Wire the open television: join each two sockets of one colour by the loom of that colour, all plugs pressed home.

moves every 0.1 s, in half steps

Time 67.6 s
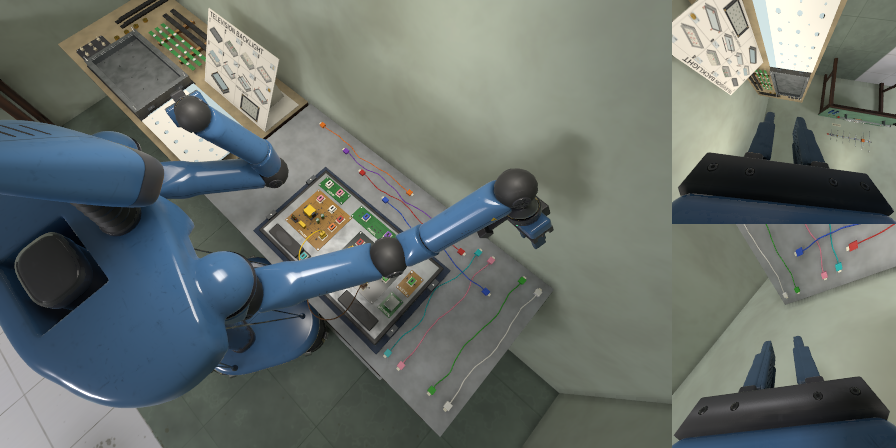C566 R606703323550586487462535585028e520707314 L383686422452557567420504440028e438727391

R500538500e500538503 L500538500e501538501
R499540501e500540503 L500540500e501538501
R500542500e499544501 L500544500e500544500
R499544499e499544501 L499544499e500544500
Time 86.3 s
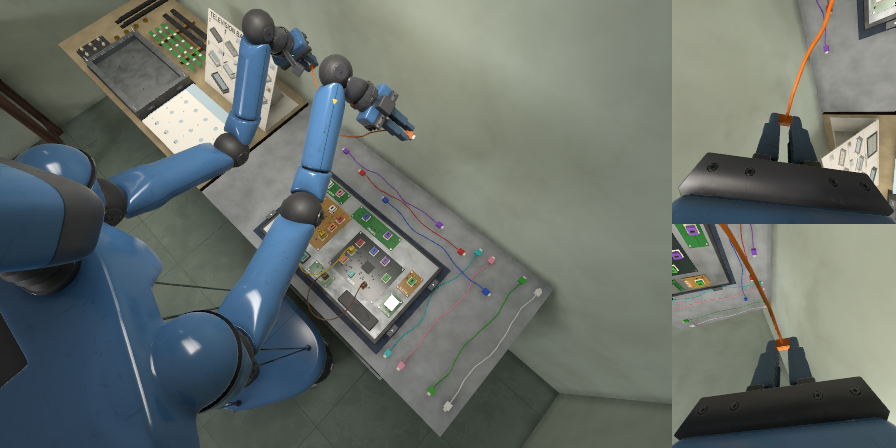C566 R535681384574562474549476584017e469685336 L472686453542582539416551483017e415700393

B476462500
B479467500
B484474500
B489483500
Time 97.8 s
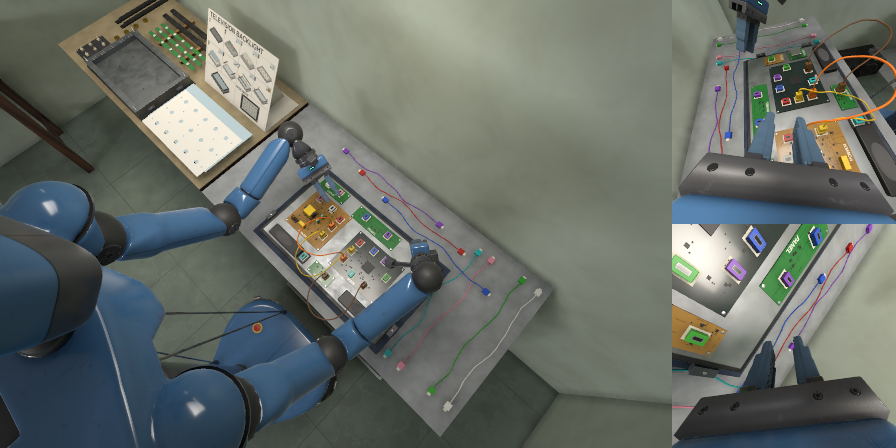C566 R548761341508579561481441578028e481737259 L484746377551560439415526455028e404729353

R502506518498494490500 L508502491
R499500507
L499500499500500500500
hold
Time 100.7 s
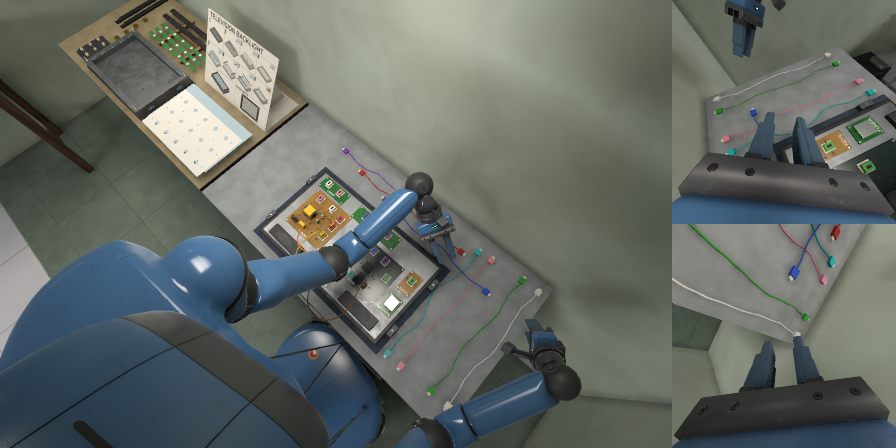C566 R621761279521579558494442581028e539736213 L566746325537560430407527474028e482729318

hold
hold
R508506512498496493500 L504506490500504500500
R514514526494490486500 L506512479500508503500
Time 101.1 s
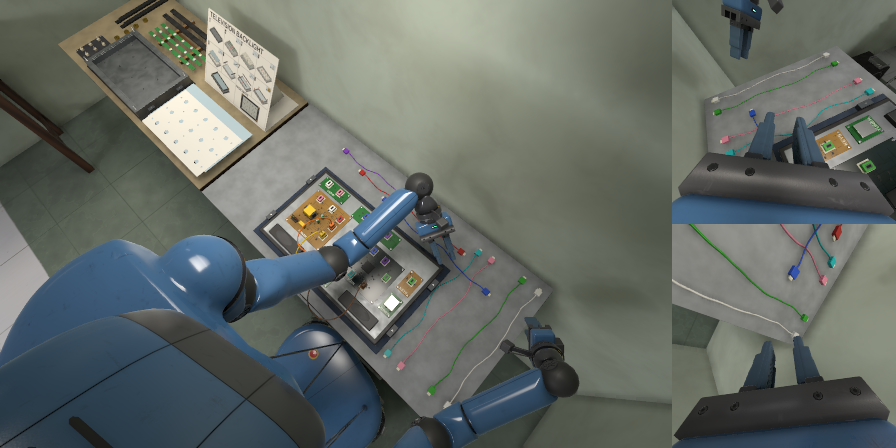C566 R621762281522579558492443581028e539736213 L565746324537560429407527475028e483729318

R517518543491484478500 L506518470499512504500
R521522554489480471500 L507520463499516504500
R522526561485478467500 L508524459500518506500
R522526564483478465500 L507526454500520506500
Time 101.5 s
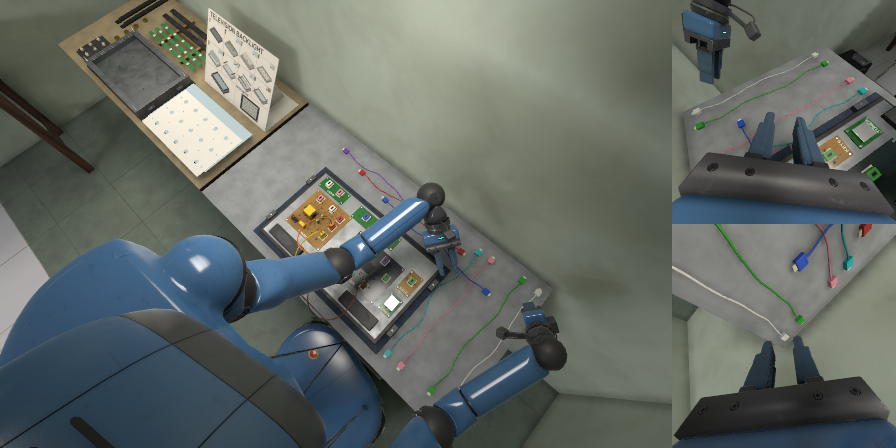C566 R627768294531579553466457584028e541733219 L567752315524561425403523487028e486728316

R524524566484476464500 L507526454500520506500
R524526566484476464500 L508526453500520506500
R524524566484476464500 L508524453500520506500
R522522564484476464500 L504524455500518506500
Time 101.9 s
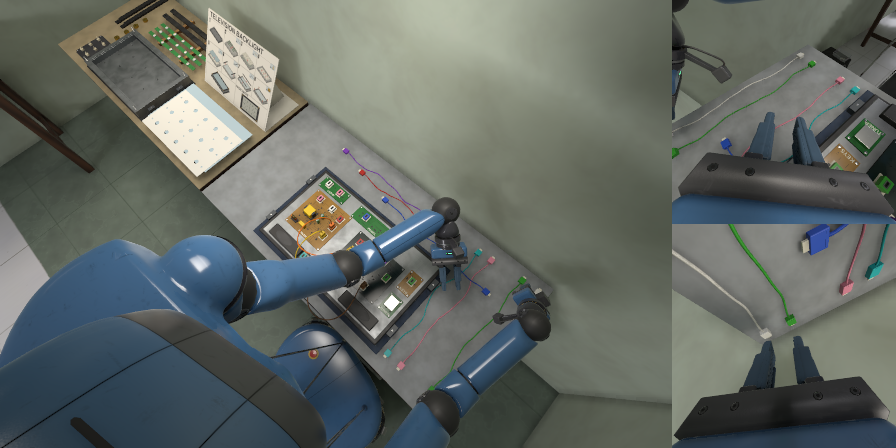C566 R632773308542575551442479579028e544728228 L569758305510562422402518502028e492725313

R518518557486480468500 L503520462499516504500
R513514548488482472500 L503518467499514504500
R508508535489486479500 L502512474500510503500
R505506524494490486500 L499506483501506501500
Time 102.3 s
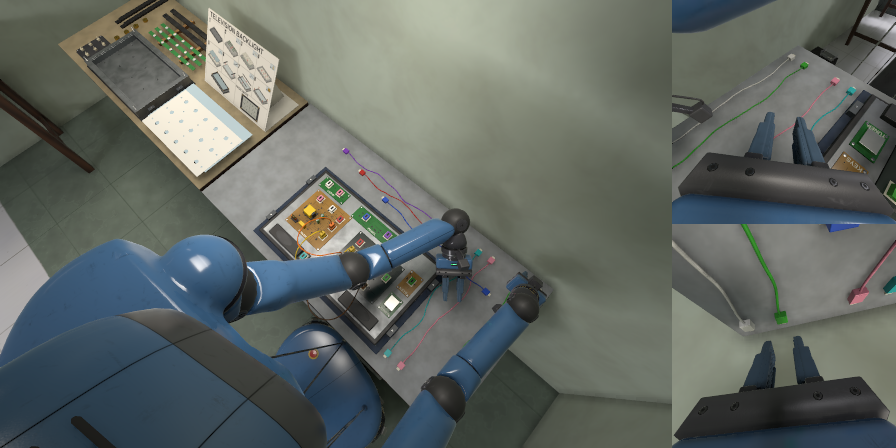C566 R635776317549572550431497573028e546722236 L569761299501562421402516511028e496722311

L500502492
R500498503 L500500497
R500498500499500499500
hold
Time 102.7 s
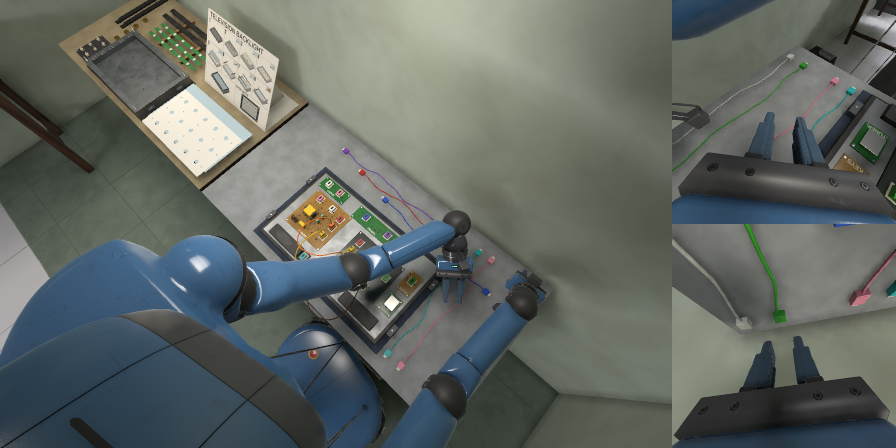C566 R635777318550571550430500571028e547721237 L569761298500562422402516512028e497722310

hold
hold
R499518499501498501500
R499536499501496501500
R500540497
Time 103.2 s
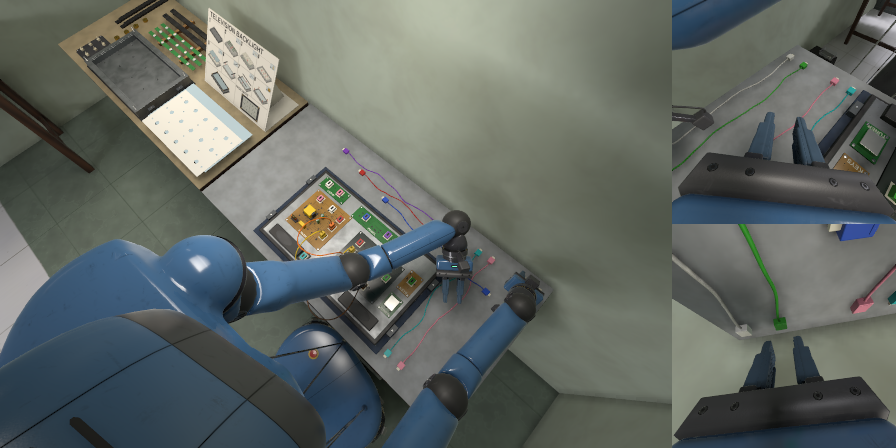C566 R635781318549571551428500570028e548720237 L569761298500562422402516512028e497722310

R500534497500498500500
R500526500
R500518500
R497512500
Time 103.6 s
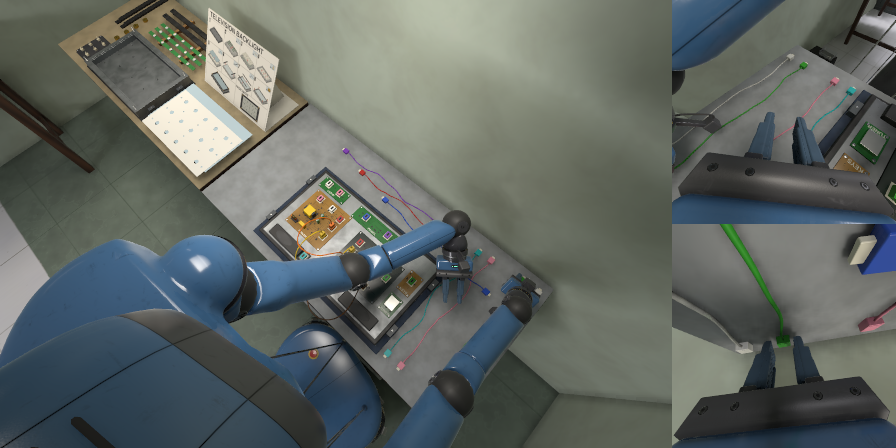C566 R635786318549571551428500569028e550717239 L569761298500562422402516512028e497722310

R500506500
R500502500
hold
R500502500500500500472
hold
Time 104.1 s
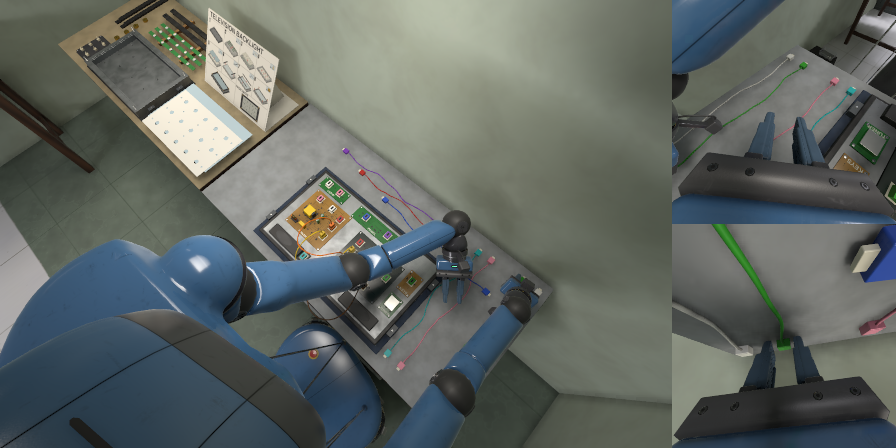C566 R635788318549571551428500569028e550716239 L569761298500562422402516512028e497722310

hold
hold
hold
hold
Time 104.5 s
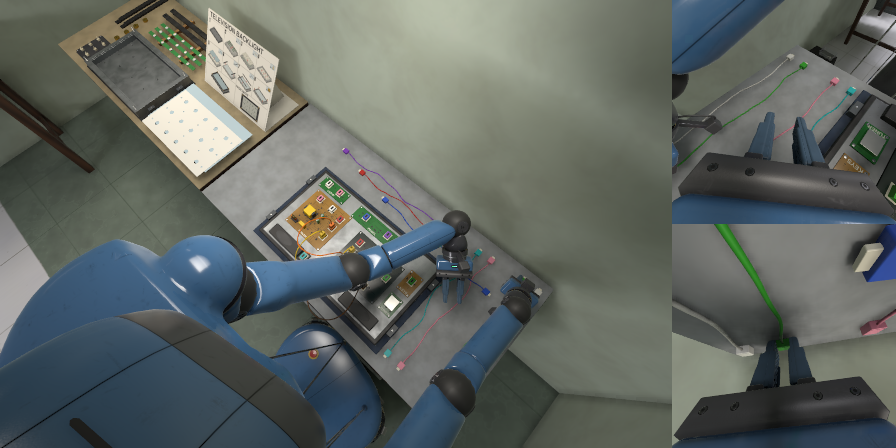C566 R635788318549571551428500569017e550716239 L569761298500562422402516512028e497722310

hold
L500500500
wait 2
R497486500 L500506489500506503500
R496470499 L499512472500512503500
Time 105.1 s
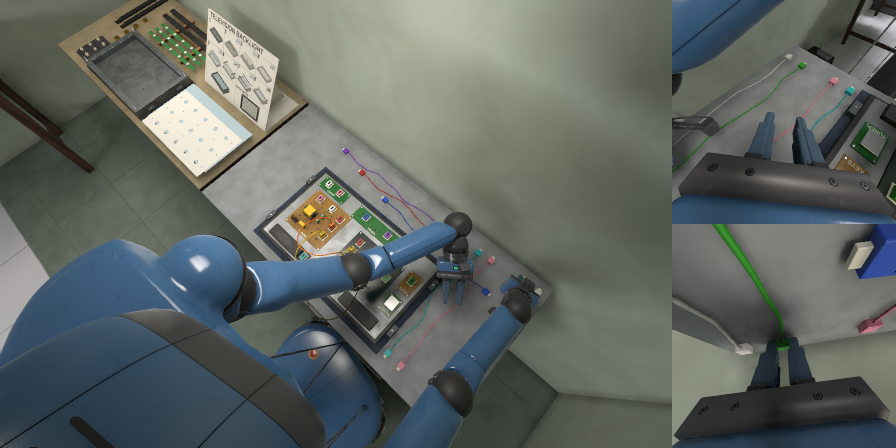C566 R635786318549571551428500569017e550718239 L569762296497562422402514515028e497722310

R497448492501498501500 L497520448502518504500
R496436480504494504500 L493528428506526505500
R499434469507488507500 L489534411507532507500
R501442463512482508500 L486538400507536507500
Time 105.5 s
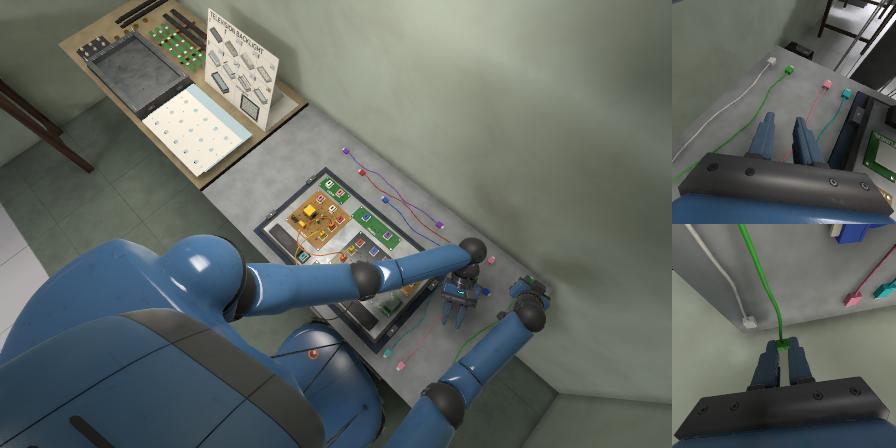C566 R634773313543570557424494564017e546724232 L567769279478564426407509536028e503719303

R508450459515476511500 L480536397507536507500
R511454456516474512500 L475534398509534505500
R514456450519472512500 L471530396510532501500
R516460441517470511500 L468526399510532501500
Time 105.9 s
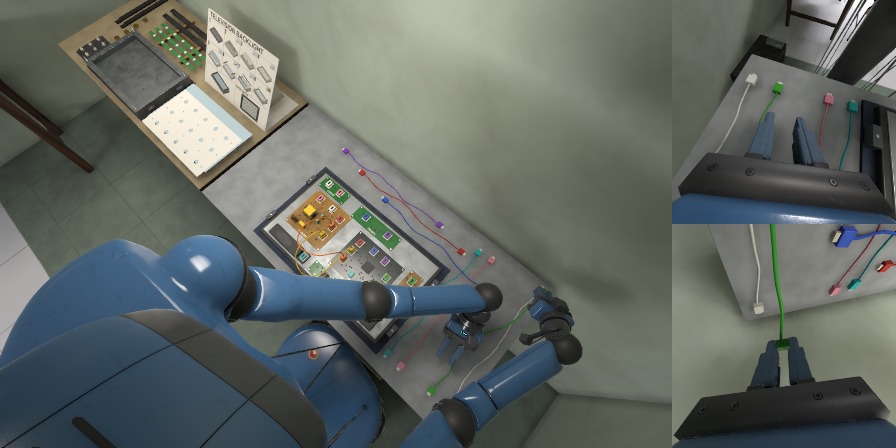C566 R636763303524565572414480546017e551725224 L561777256458568439419503559028e509715290

R520466437514472508500 L471520413508526500500
R520476437512478505500 L479514429507520498500
R518486448509486502500 L482510448506514500500
R514490461504492501500 L489504468503510500500
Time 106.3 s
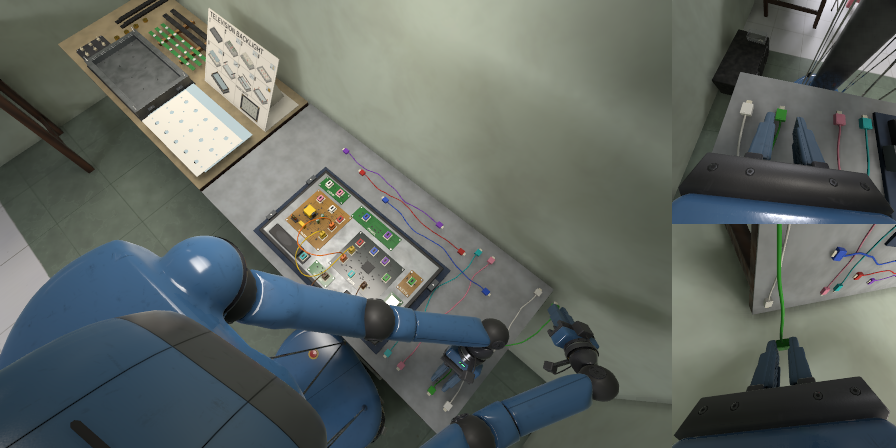C566 R640758290511559580409474531017e559721217 L557780242450571450429500570028e510714279

R508494480 L494502486
L498500496
hold
R499500501500500500500
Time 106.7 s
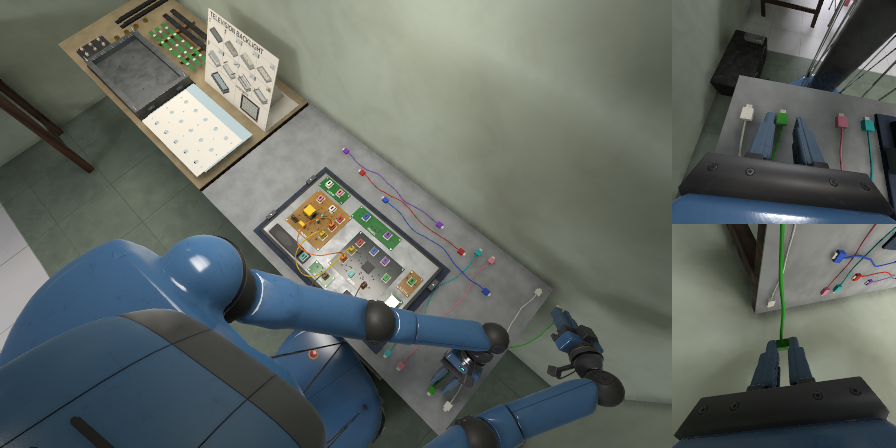C566 R641758289510559580408474530017e560721215 L556780241450571450430500571028e510713277

hold
hold
L490506490501498499500
L481514482
L484524485
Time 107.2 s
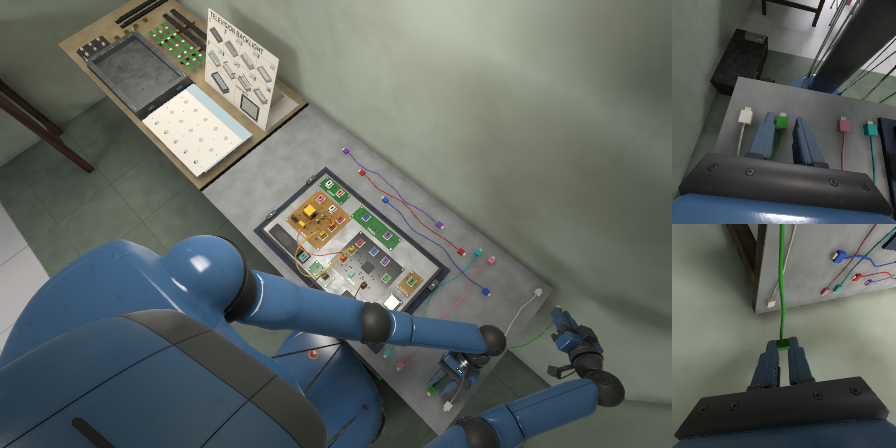C566 R641758289510559580408474530017e560721215 L554781239451571450429500570028e507717277

L494528492500498500500
L497526497
L500520500
L501514501
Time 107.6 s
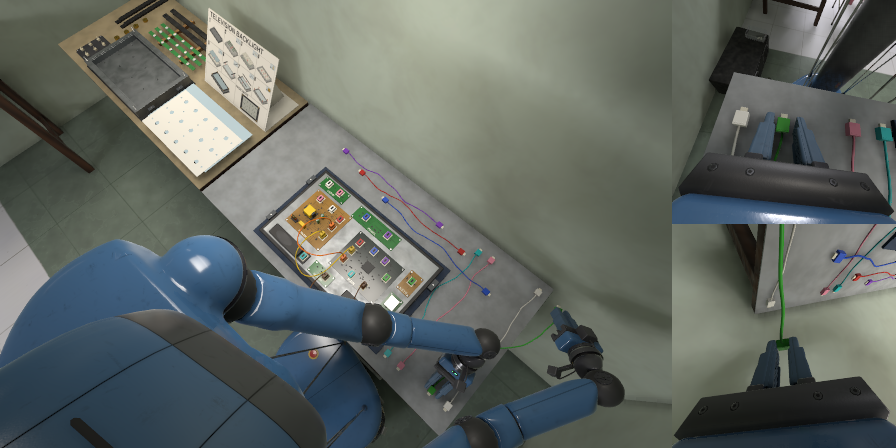C566 R641758289510559580408474530017e560721215 L553787238451571450428500570028e509715276

L500506500
L500502500
hold
hold
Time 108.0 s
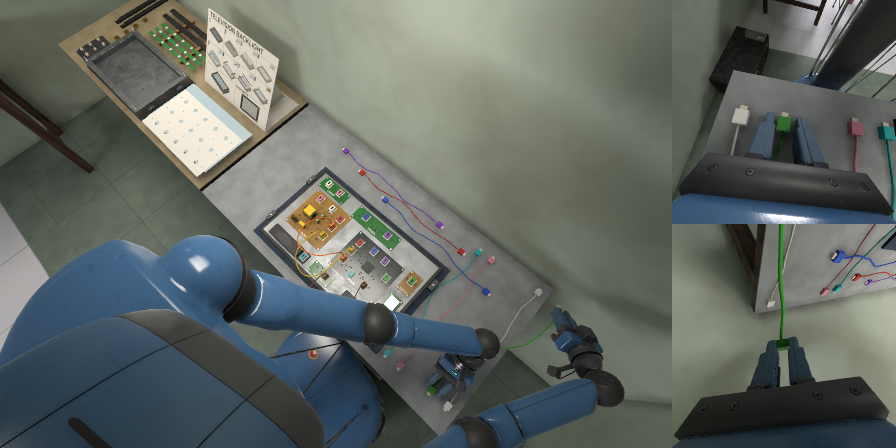C566 R641758289510559580408474530017e560721215 L554788238451571450428500570028e510714276

L500502500501500499472
hold
L500502500500500500500
hold
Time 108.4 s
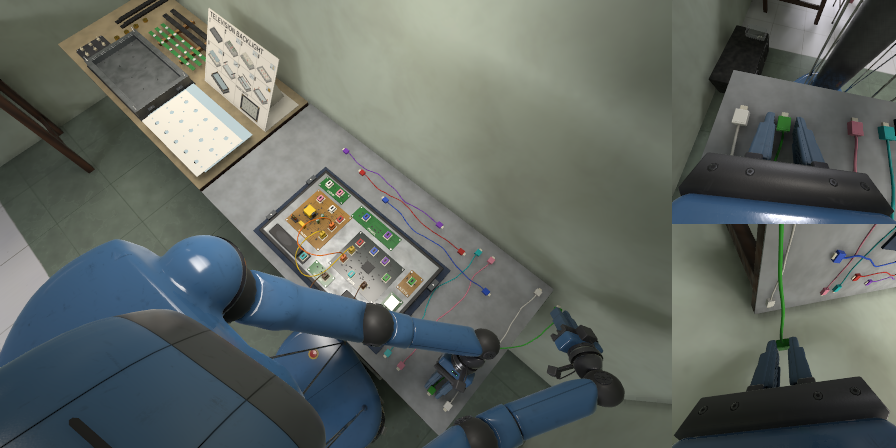C566 R641758289510559580408474530017e560721215 L554788238451572450428500570028e509714276

hold
hold
hold
hold
R508508497499508504500 L505488507
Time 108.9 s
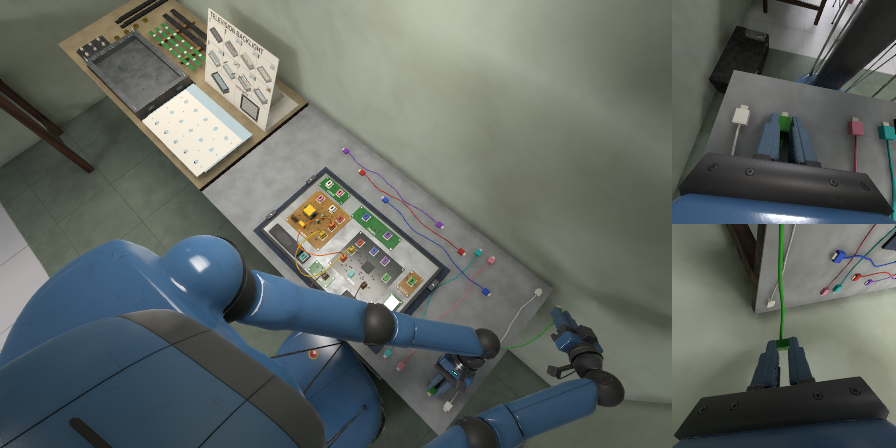C566 R641758288510559580409474531017e560721215 L554787238451572450428500570017e510714276

R518514495498518511500 L510472515
R524512495496528516500 L520460535497502492500
R527504498496536519500 L526458557495506482500
R525486499498538520500 L526466584493510469500
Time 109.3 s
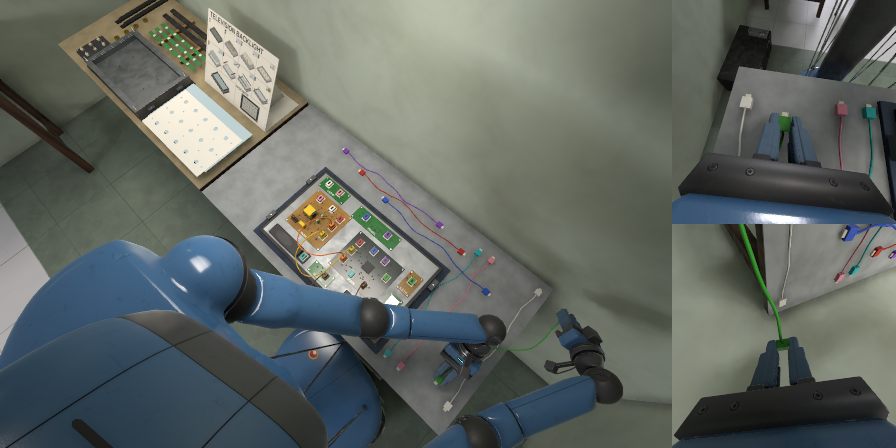C566 R647760287520563575422463551017e560720216 L559779248457575450431509572017e507718280

R521470498498536520500 L524476604491512459500
R514464494499532521500 L516486613493512458500
R508462491501528520500 L509490614496512458500
R501464487502524521500 L502492613498512458500
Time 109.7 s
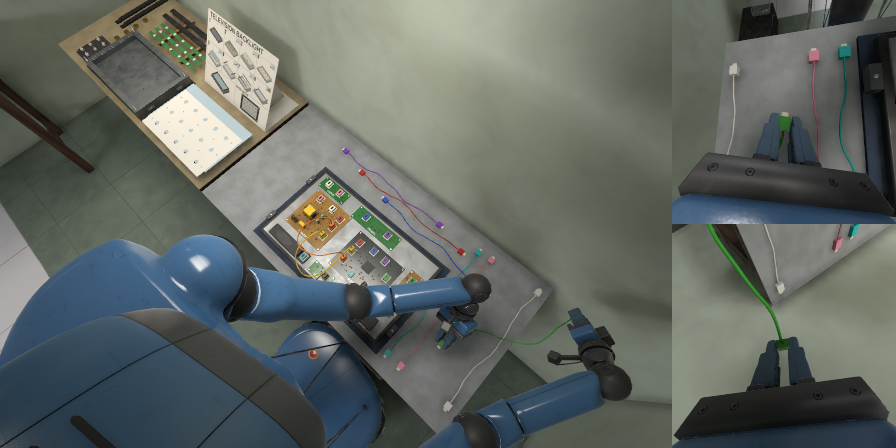C566 R650753286527566570440454566017e559721217 L562776270476582448443531576017e497727291

R494468486502522521500 L499490613501514457500
R485472484502520521500 L496486613503516459500
R477476484502518524500 L494482612506516462500
R466478487502518527500 L494474612507518463500
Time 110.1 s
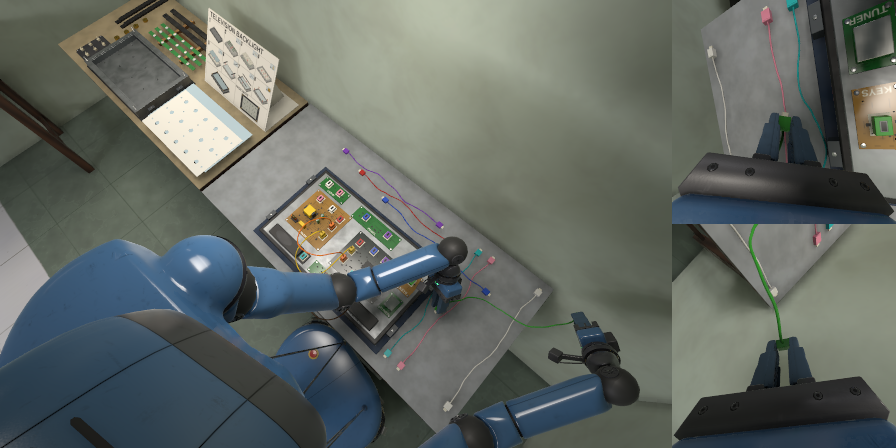C566 R646746282525570567463443573017e558722216 L561773298499588452467545583017e488732299

R456482489504516528500 L493468611508520461500
R443488491503514530500 L489464607510520460500
R433488496504514531500 L484460605510522460500
R419490502503514532500 L477458601513524460500
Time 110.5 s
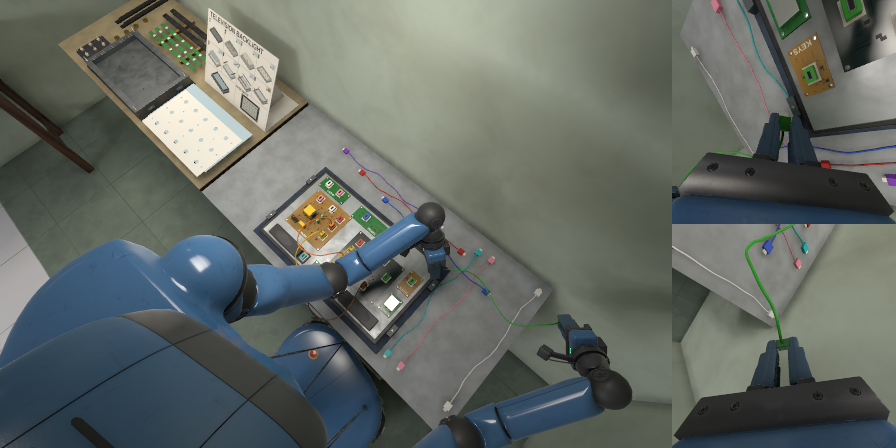C566 R633743281517573566486435575017e553727215 L559764322519588456495546589017e482734308

R408494508503514535500 L471456596517524458500
R397496517503512538500 L462456582517526458500
R389496526503510538500 L457458567518526460500
R387498531503510535500 L455460546518526462500
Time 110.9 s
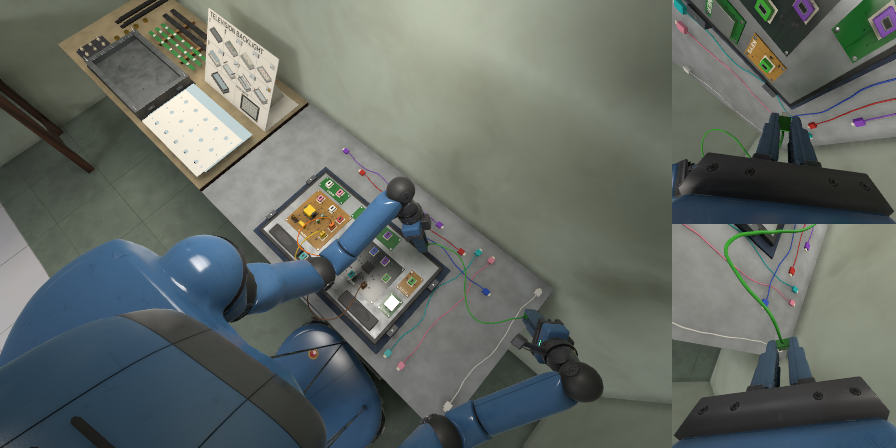C566 R610743285503575567512434574017e544733215 L550755339539584462525530592017e473736313

R384502537503508535500 L453464527518526465500
R384504540503508535500 L448468512520524467500
R386504541503508532500 L442474498519522468500
R386504541501508534500 L434478486517522470500
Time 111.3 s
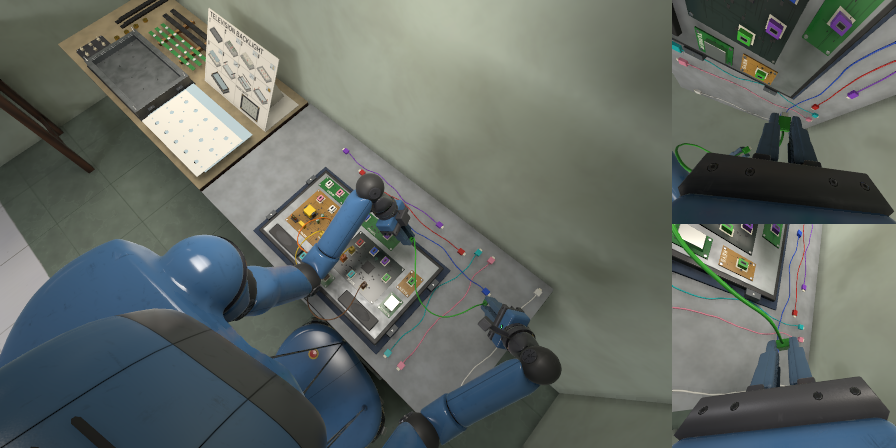C566 R585744294489573568533438571017e533738216 L538748341553578466546507588017e463741310

R387506543501506534500 L430484476519522471500
R388510544498506534500 L425490466520524472500
R390514542497508535500 L422498458519524474500
R397524544494512538500 L432516450519524477500
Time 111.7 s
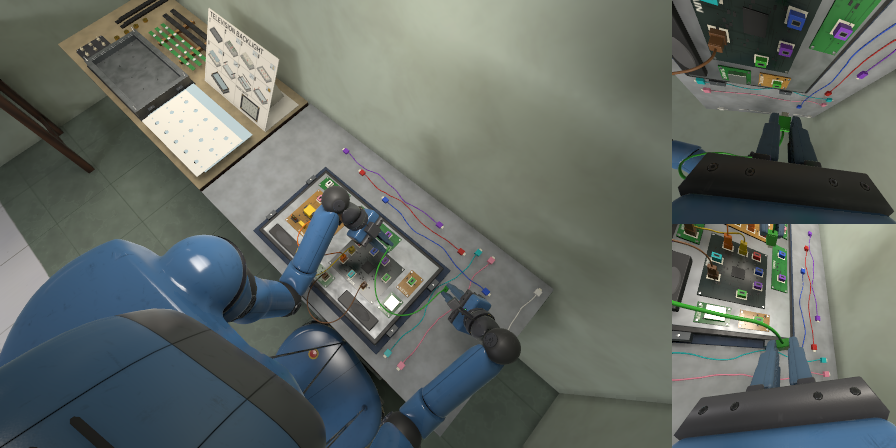C566 R560746304475569568553451569017e524741216 L522747333563570467560483578017e449746298

R407540545489514541500 L450534445516526480500
R432560544480512542500 L485554454505522491500
R460572540473510541500 L520570467493516505500
R483564536472506534500 L532566480484508518500
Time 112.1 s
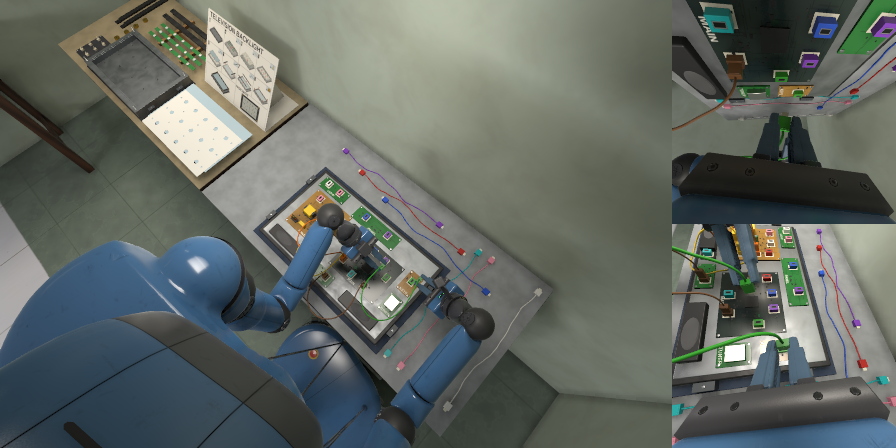C566 R547758312461569561569477569017e521741219 L519757324561568460569478569017e441747287

R493548531474502525500 L528548488478502523500
R495530523481500518500 L517532491481498521500
R496518513486500512500 L508520491485496516500
L503508494
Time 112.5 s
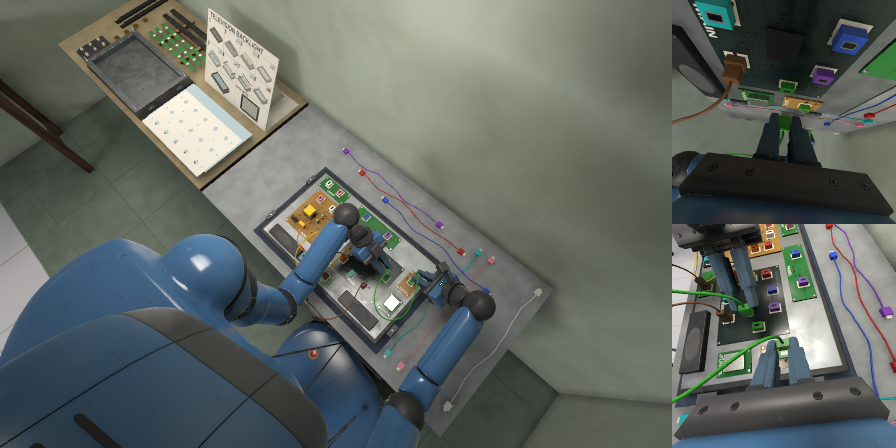C566 R546766318450571550571500570017e525737227 L524766322550570450571500571017e445747292

R499500499
R501500499500500500500 L499500499500500500500
L500500500
hold
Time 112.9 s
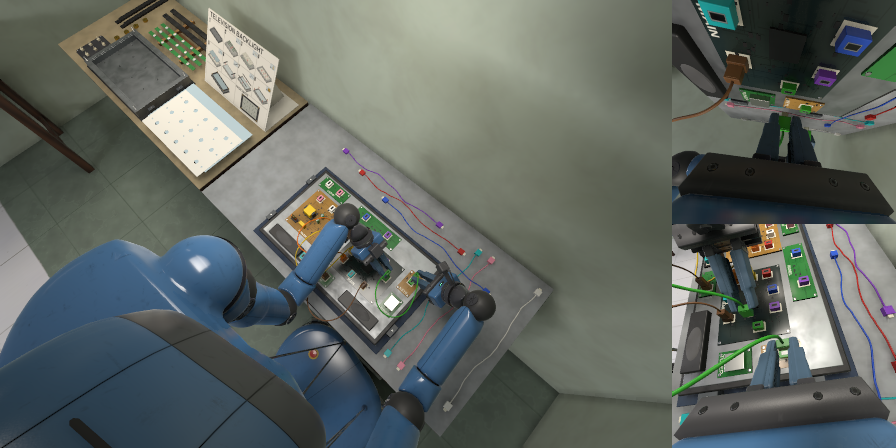C566 R546766318450571550571500570017e526737227 L524766322550570450571500571017e446747292

hold
hold
hold
hold
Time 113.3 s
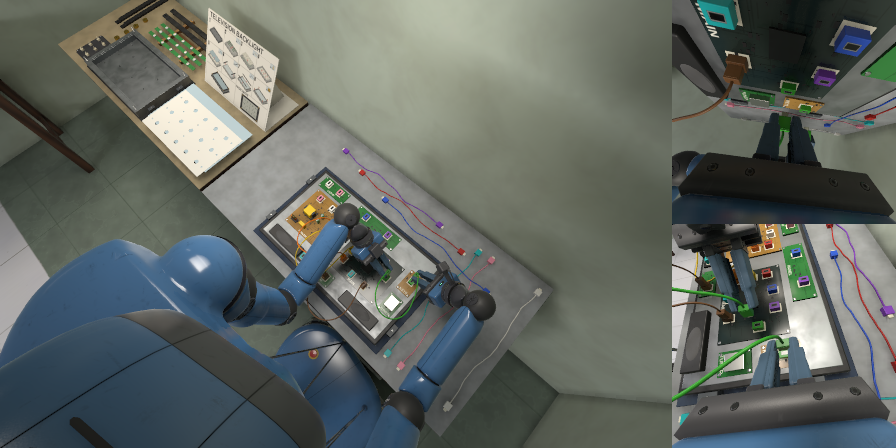C566 R546766318450571550571500570017e526737227 L524766322550570450571500571017e446747292

hold
hold
hold
R496516496 L500516500499500499500
R491532492 L500532500
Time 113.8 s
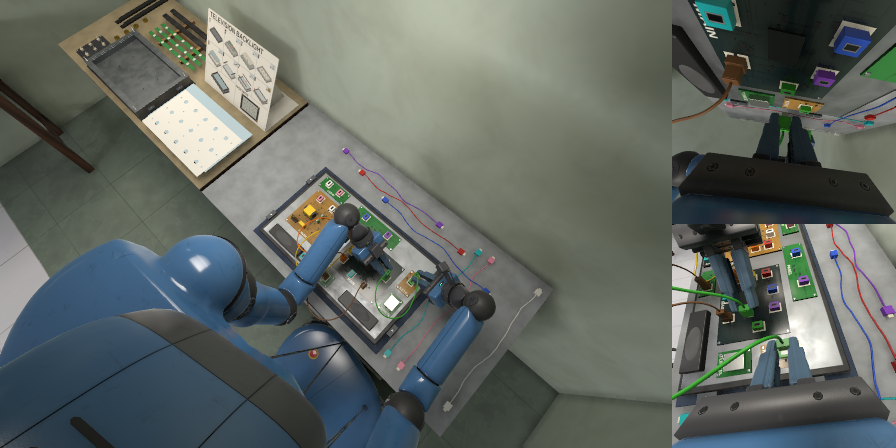C566 R546766318450571550571500570017e525737227 L524766322550570450571500571017e445747292

R493536493 L500534500
R499530499 L500528500
R500522500 L500522500
R500512500 L500514500
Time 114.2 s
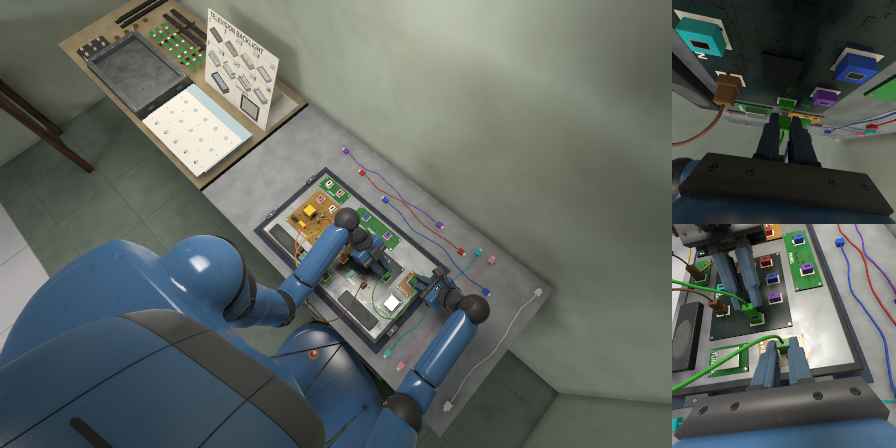C566 R545774317450571550571500570017e524738225 L524774322551570449571500571017e445747291

R500508500 L500508500
R499510501 L499506499
L500506500
R497508500497498500500
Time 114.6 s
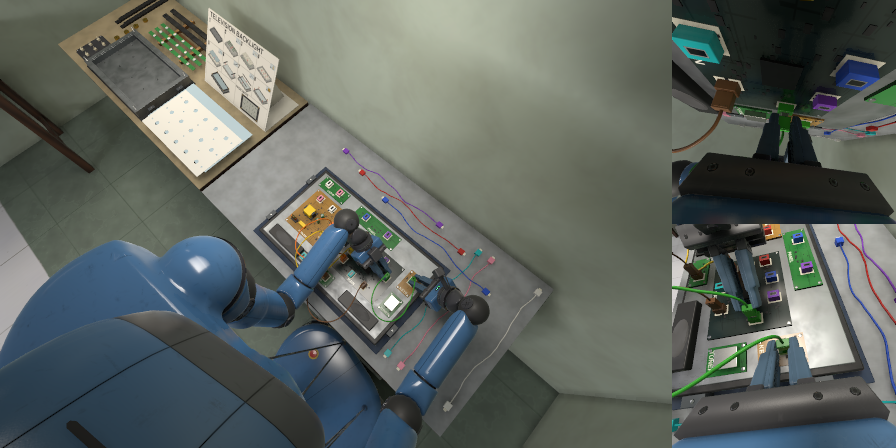C566 R546775317450570551571499570017e524738225 L524775322551569449571500571017e444747290

hold
hold
hold
hold
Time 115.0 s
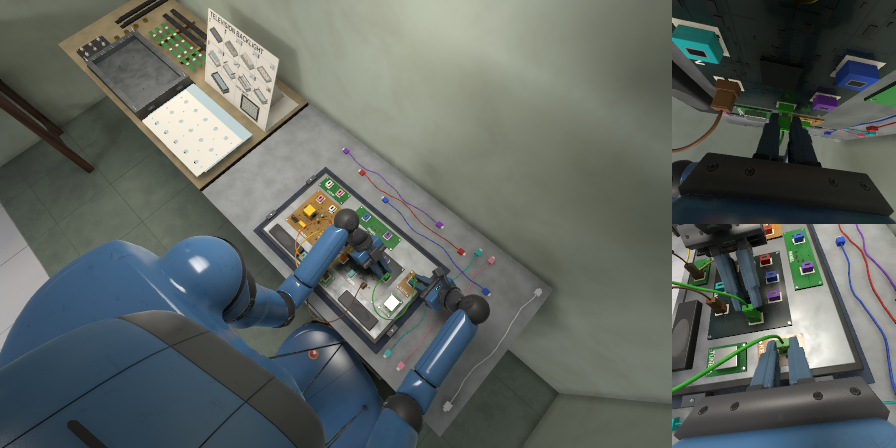C566 R546775317450570550571500571017e525738226 L524775322551569449571500571017e444747290

L500504500
R497512500 L500508500
R497518500 L501514499
R497524500 L501518499
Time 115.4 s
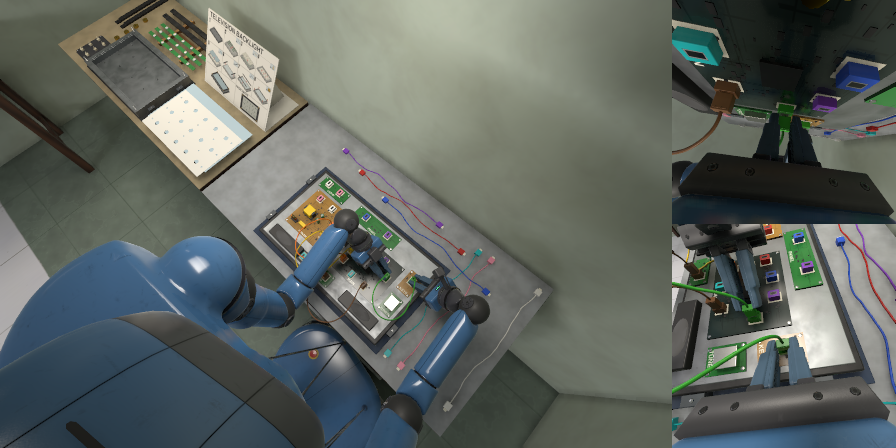C566 R546775317450570551570499571017e525738226 L524776322551569449571499571017e444747290

R497524500 L501520499
R496524502 L501524499
R496528502 L501524499
R496528502496500499500
